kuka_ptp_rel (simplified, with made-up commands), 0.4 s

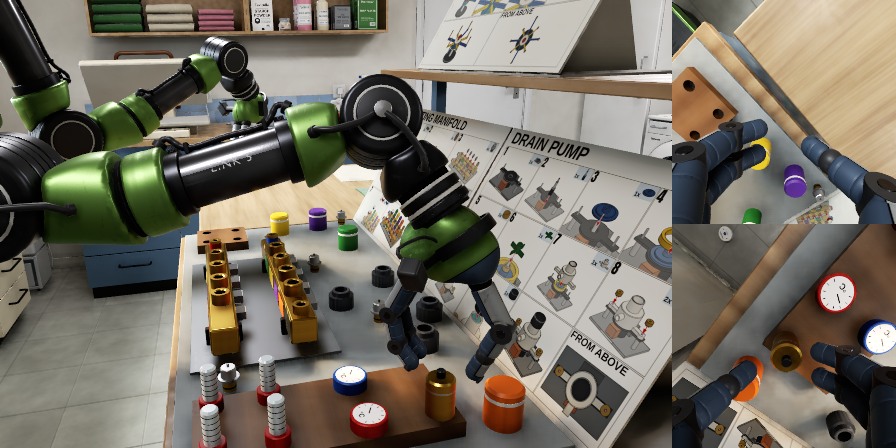R joints 7 17 88 -24 -72 -143, 614 -332 95, 0 0 -100, -72 69 0, 44, tips 0 -31 146, 12 30 146, -12 30 146. L joints 25 10 109 -12 -80 -163, 514 449 160, 0 0 -100, 72 70 0, 28, tips 0 23 145, 12 -22 146, -12 -22 146. Torso joints 736. Base. Camera 404 -755 377, 23 93 -30, 97 -25 -2

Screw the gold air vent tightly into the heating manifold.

R: PTP_REL {A1 0.02, A2 -0.28, A3 -2.89, A4 -0.36, A5 2.95, A6 1.10}
R: GRIP(27.6)
R: SET_thumb({thumb_x 0.0, thumb_y 6.5, thumb_z 0.0})
R: SET_index({index_x 0.0, index_y -6.4, index_z 0.0})
R: SET_middle({middle_x 0.0, middle_y -6.4, middle_z 0.0})
L: GRIP(27.9)
